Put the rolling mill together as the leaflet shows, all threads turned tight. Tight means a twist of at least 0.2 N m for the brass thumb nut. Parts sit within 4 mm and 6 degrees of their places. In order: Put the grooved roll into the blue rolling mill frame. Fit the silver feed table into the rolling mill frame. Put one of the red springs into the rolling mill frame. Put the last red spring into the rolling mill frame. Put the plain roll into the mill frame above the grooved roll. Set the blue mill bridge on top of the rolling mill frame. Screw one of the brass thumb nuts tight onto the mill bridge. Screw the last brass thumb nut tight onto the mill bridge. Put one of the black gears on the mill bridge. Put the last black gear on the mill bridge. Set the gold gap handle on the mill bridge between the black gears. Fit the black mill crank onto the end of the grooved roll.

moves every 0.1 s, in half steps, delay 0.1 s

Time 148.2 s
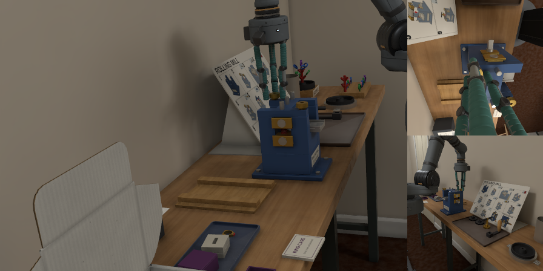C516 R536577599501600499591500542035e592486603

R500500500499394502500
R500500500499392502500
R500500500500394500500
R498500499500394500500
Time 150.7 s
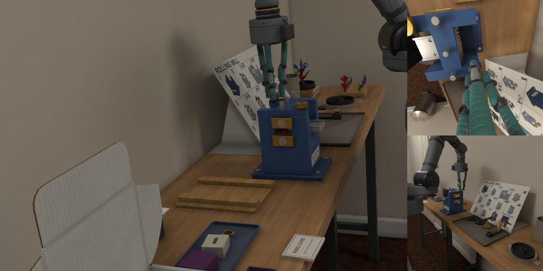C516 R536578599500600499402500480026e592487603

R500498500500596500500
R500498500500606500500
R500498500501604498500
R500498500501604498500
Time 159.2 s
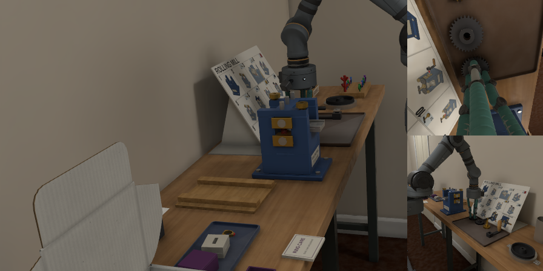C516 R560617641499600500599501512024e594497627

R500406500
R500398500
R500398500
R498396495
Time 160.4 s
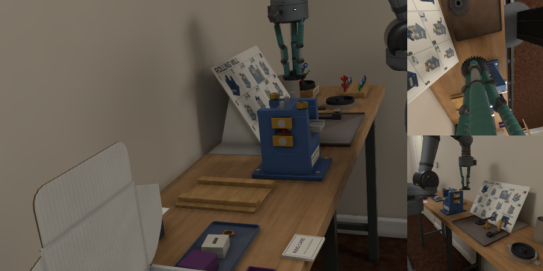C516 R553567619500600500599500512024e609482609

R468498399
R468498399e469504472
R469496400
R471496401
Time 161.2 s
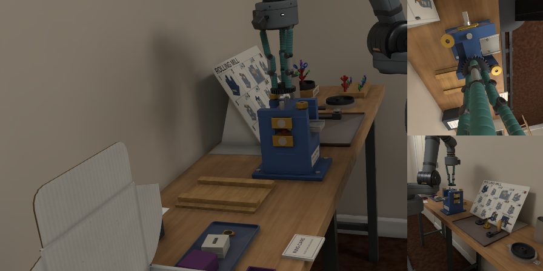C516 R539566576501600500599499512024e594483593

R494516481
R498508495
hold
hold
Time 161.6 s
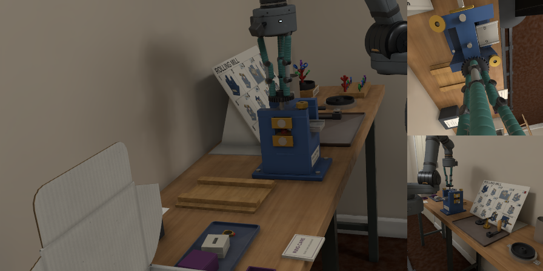C516 R537569570501600499599500512024e591484590

R500500500500502500500
R501504503
R501506503503500499500
R502508501
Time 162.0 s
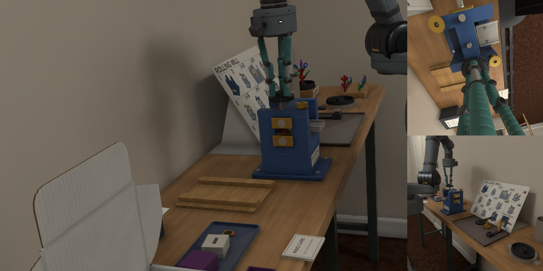C516 R537570570500600499599500511024e591484591

R501510498
R500510500
R501510503
R502508501
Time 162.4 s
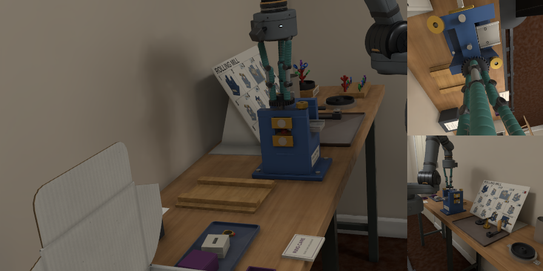C516 R537572570501600501599499511024e590484590

R502508501
R502508501500500500500
R502510501
R502510501
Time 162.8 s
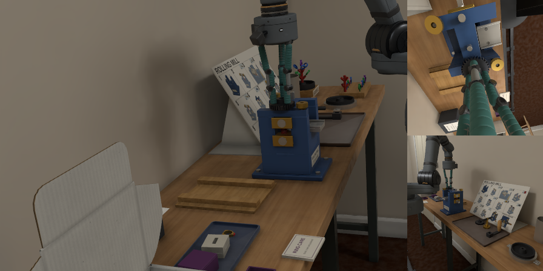C516 R537574570500600500599500511024e590485590

R502508501
R500498500500500500500
hold
hold
hold
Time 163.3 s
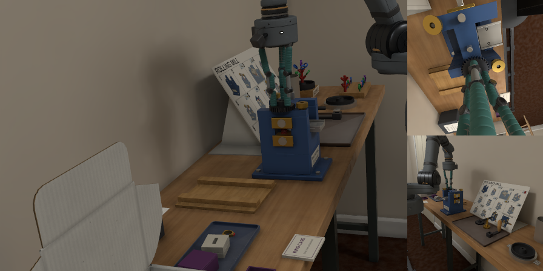C516 R537576570500600500599500511024e590485590

hold
hold
R502498501500500500514
R502500501
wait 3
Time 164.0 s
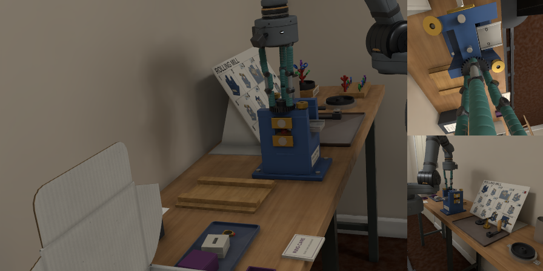C516 R538576570500600500599500511038e590485590

R500488500
R500470500
R500448500
R499426502
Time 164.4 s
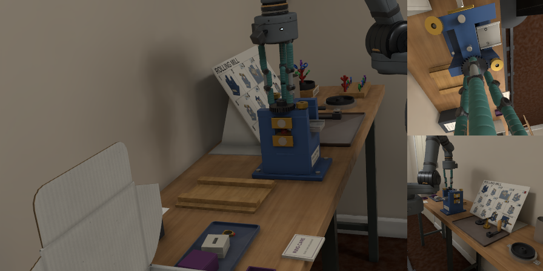C516 R537573570500600500599500511038e591484590

R506432519
R518454548
R524490574
R528522587
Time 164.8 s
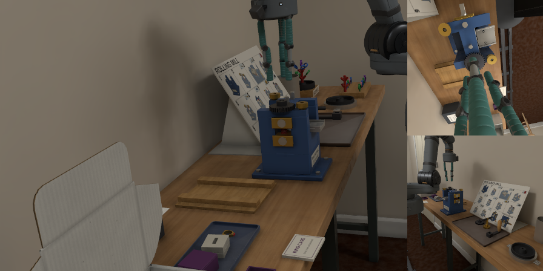C516 R539559575500600500599500511038e595482593

R532542589501500498500
R530544588
R529544590
R531544591
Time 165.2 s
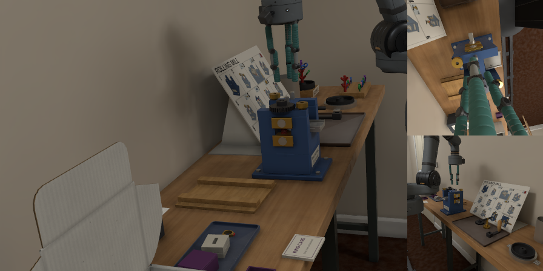C516 R546566594500600500599500511038e603482601

R532544589
R532542589
R530542588
R530544588
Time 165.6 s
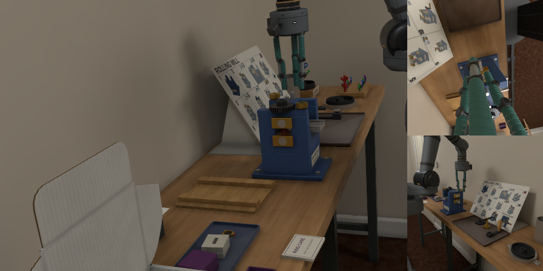C516 R552576614500600500599500511038e607482608

R529544590
R529542590
R529544590
R532544589
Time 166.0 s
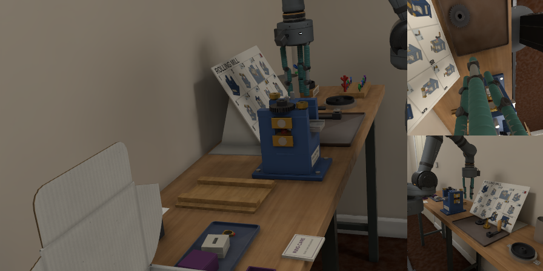C516 R559586634501600499599500511038e607484616

R529550586e500524552
R526560579
R522570561
R512576541
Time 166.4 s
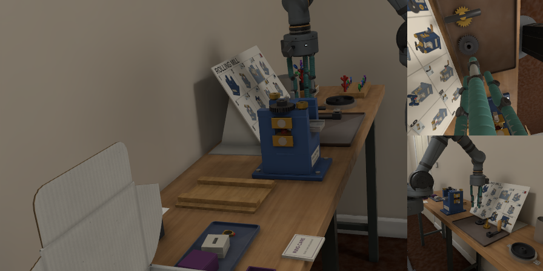C516 R566597652501600499599499511038e606490628

R507568522
R502548508
R501528503
hold
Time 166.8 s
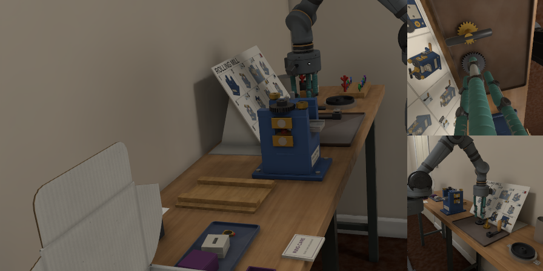C516 R568612659501600500599499511038e601496635

R499502497
hold
hold
R500506500500498500500
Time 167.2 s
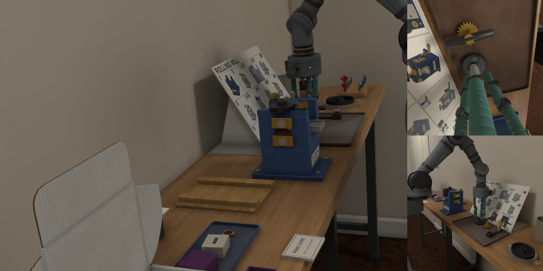C516 R568613658500600500599500511038e600497635

R498514499
R498522499
R498524499
R500522500
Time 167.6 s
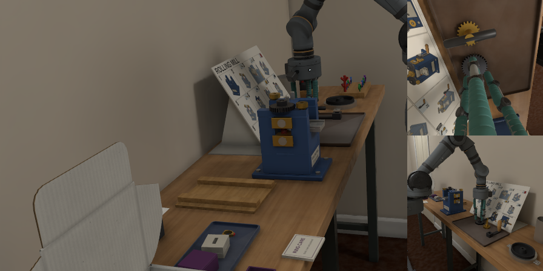C516 R567616658500600500599500512038e599498636

R500514500
R500508500
R500504500
hold
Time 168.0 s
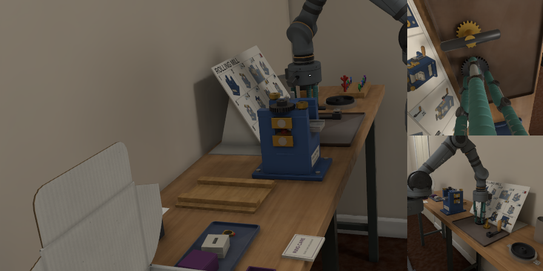C516 R567620658500600500599500512038e597500637

hold
R500500500499500502480
hold
hold
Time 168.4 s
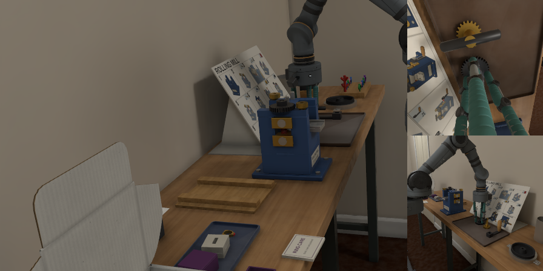C516 R567620658500600500599500512037e597500638

hold
hold
hold
hold
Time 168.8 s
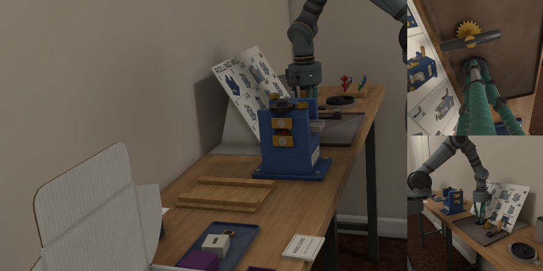C516 R567620658500600500599500512024e598500638

hold
R500494500500500500490
R500478500
R500456500
R500430500
R499408497
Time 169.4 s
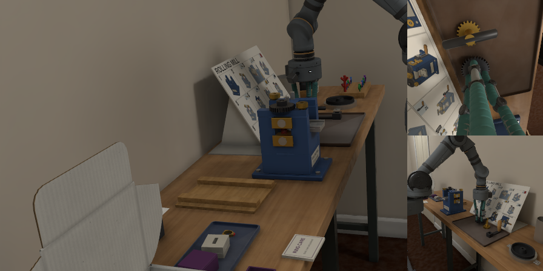C516 R567615658500600500599500512024e600497636

R494398486
R489402465
R482416441
R476434422
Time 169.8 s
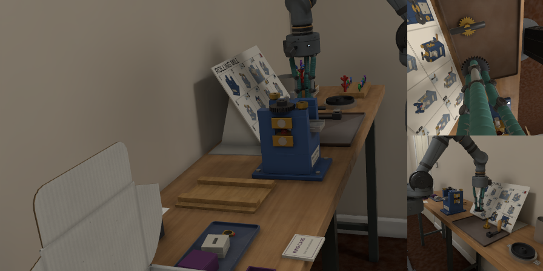C516 R566594655499600500599501512024e608488628

R471446410
R471452405
R472454404
R470454403e504494466
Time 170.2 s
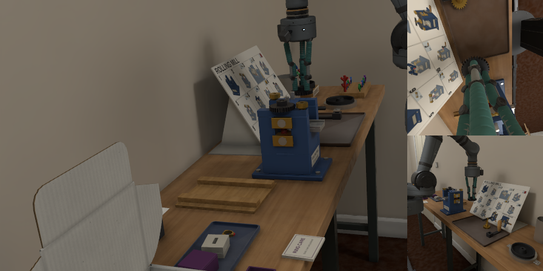C516 R560582636499600500599500512024e610483616

R469454404
R471454405497500501500
R471454405
R471458405
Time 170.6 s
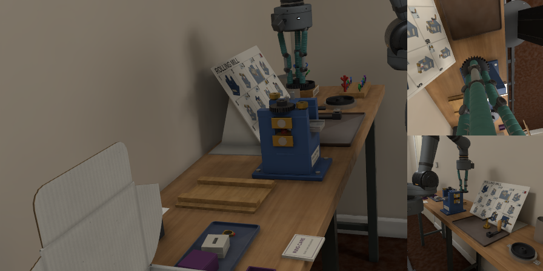C516 R554572616499600500599501512024e610482608

R473468411
R477486424
R484510453
R494526481
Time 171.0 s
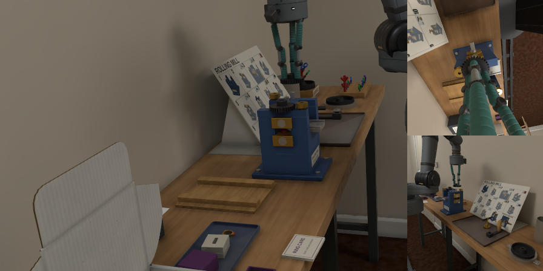C516 R548565597500600500599500512024e606481602

R500520496
hold
hold
hold
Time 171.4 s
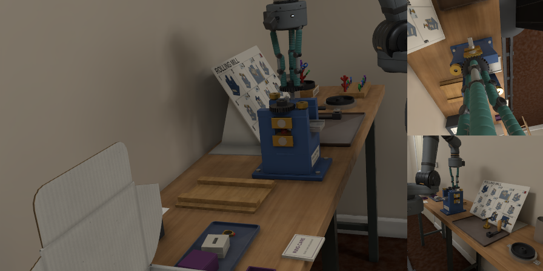C516 R547569594499600499599501512024e604481601

hold
R501502503
R502506501501500498500
R500510500
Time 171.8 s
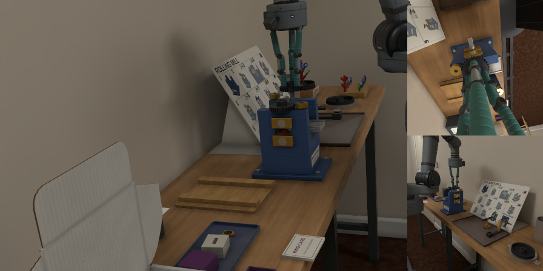C516 R547570594500600499599500512024e604481601

R500510500
R500508500
R502508501
R502508501
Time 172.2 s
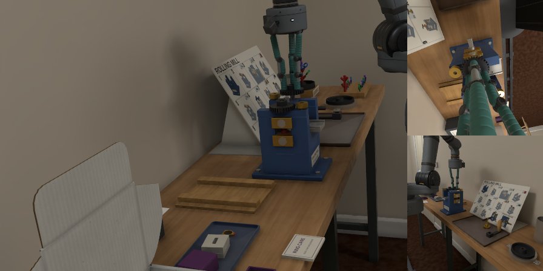C516 R547572594500600499599500512024e603482601

R500508500
R500508500
R500508500
R500508500
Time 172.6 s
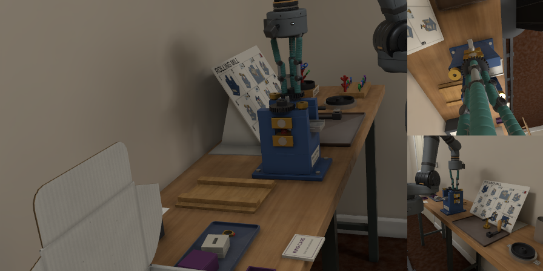C516 R547574594500600500599500512024e603482601

R500508500
R502508501
R502506501
R502506501
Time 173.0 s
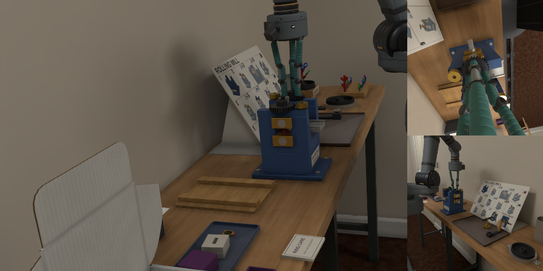C516 R547576594500600500599500512024e602482601

R500498500
hold
hold
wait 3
R500500500500500500512
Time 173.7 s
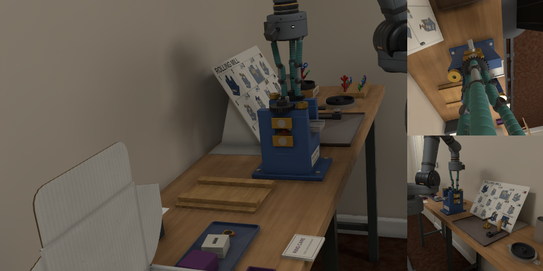C516 R547576594500600500599500512024e602482601

hold
hold
hold
R500498500
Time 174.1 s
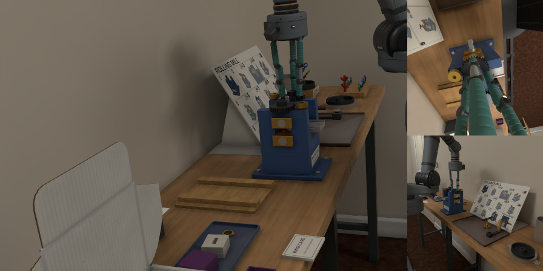C516 R547576594500600500599500512036e602482601

R502486501
R501470503
R505466516500494500500
R511472535500488500500
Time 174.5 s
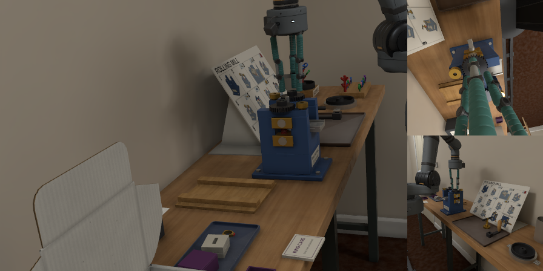C516 R548571595500600500599500512036e603482601

R519496562500480500500
R527520582500472500500
R529534590500468500500
R529534590502468501500
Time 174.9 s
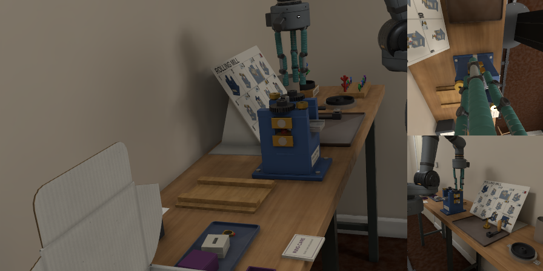C516 R552572609500600499596500529036e608481605

R530534588502468501500
R528534587500468500500
R529534590500468500500
R528534592502468501500
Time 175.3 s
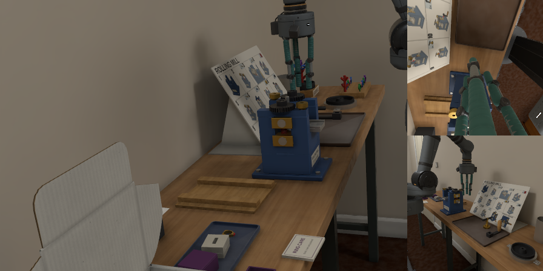C516 R559580628500600499586501552036e610482612

R530534588502468501500
R530534588503468499500
R529534590503468499500
R526534591502468501500
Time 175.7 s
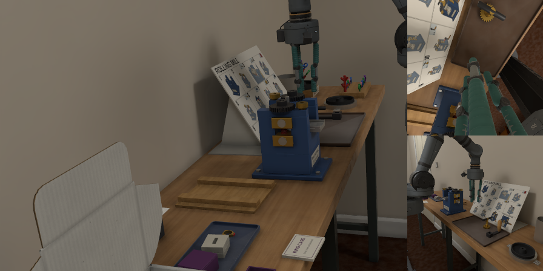C516 R565587648500600499571500571036e610485622

R529534590502468501500
R530532588502468501500
R527532582502470501500
R522530573502474501500
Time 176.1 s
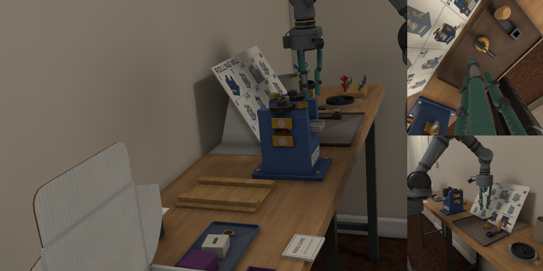C516 R572595668499600499552501586036e610490633

R517530550502482501500
R509528525503490499500
R502518508
hold
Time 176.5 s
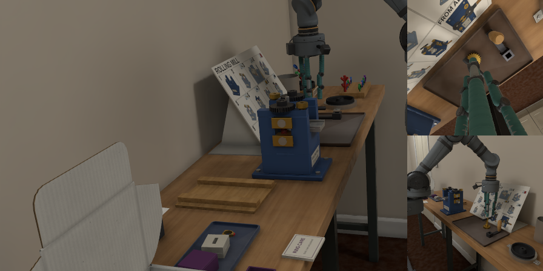C516 R575601677500600500541500591036e609495641

R498500499500500500500
hold
hold
R498510499502498501500
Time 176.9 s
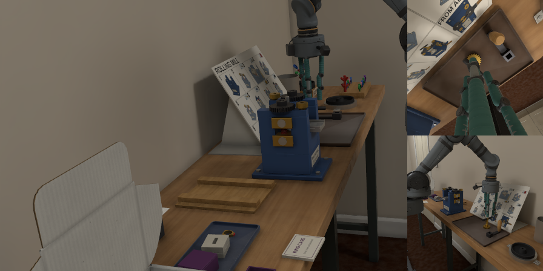C516 R575602677500600500541500591036e609496642

R498522499502496501500
R500528500e500516509
R500530500
R500524500
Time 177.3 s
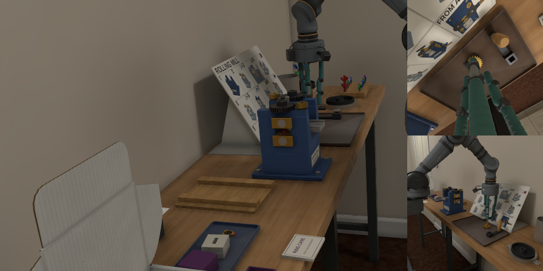C516 R574606677500600500539500592036e608498643

R500516500
R500508500
hold
hold
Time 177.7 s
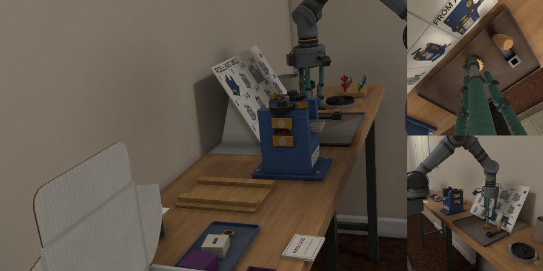C516 R574609677499600500539500592036e607499644

hold
R500500500500500500480
hold
hold
hold
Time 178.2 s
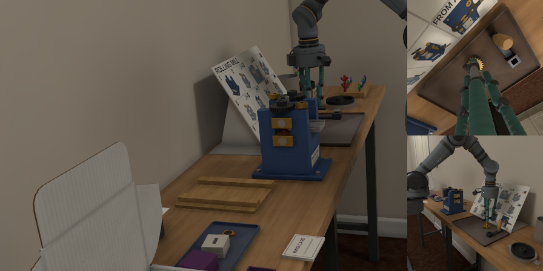C516 R574609677499600501539500592030e608499644

hold
hold
R499496502500500500491
R499482502
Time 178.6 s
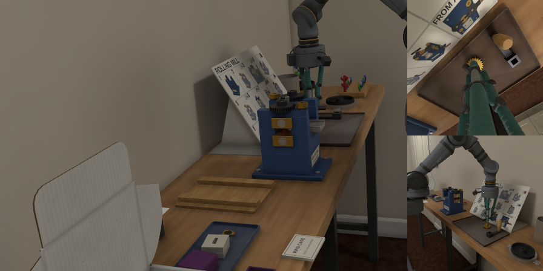C516 R574609677499600500540500592021e608499644

R500462500
R499436497
R497420489500504500500
R488422467500516500500
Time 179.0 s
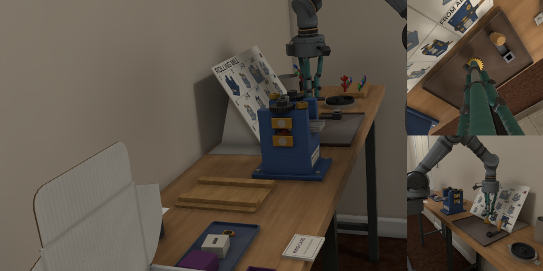C516 R574599677499600501540500592021e610496641

R482432445500528500500
R478448430498532499500
R476456426498534499500
R476462426498536499500
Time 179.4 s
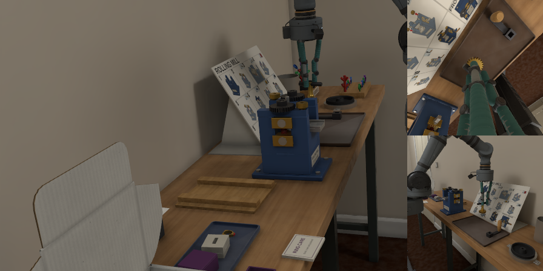C516 R570586664499600501558500582021e613489631

R476462426498536499500
R476462426498534499500
R476462426500534500500
R478462427500536500500
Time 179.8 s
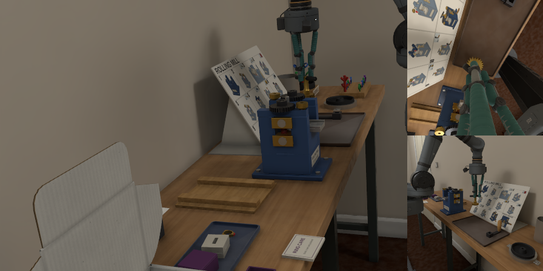C516 R565577648499600501577500563021e613484621

R478462427498536499500
R478462427498536499500
R475462428500534500500
R476462426499534502500
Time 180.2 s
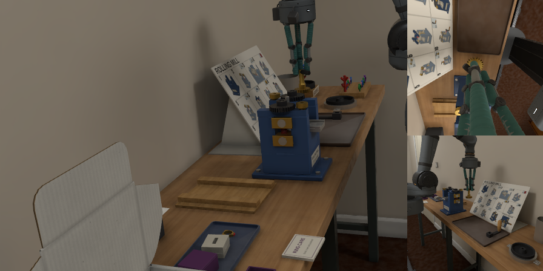C516 R560569632500600501592500540021e614482613

R478462427497536501500e496498482
R478462427498536499500
R477464429498536499500
R476462426500536500500
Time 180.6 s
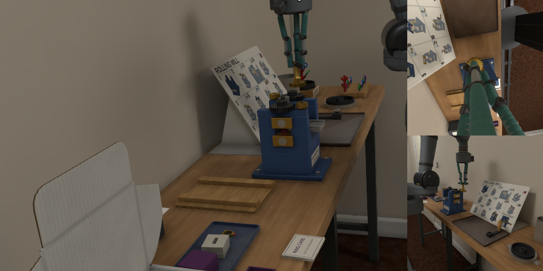C516 R555561616500600501599500514021e613481607

R476462426500534500500
R478462427497534501500
R478464427497536501500
R476470426500536500500
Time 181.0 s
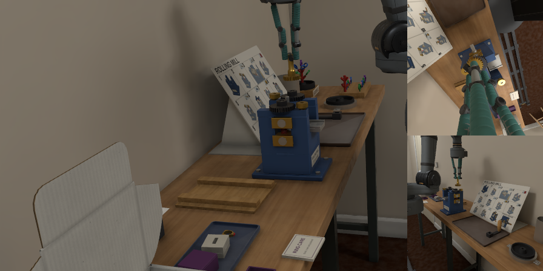C516 R550552600500600501599500487021e609480602

R475482428500534500500
R479512437500530500500
R486540454498522499500
R493546474497512501500
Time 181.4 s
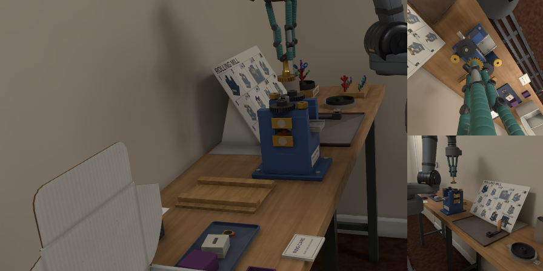C516 R545552585501600501593500464021e603480596

R498536492
R501520498499502502500
R502506501
hold
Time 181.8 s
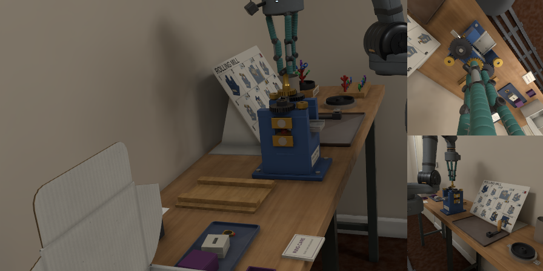C516 R544559583500600500592500460021e601481595

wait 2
R500504500
R500508500
R500510500
R502510501
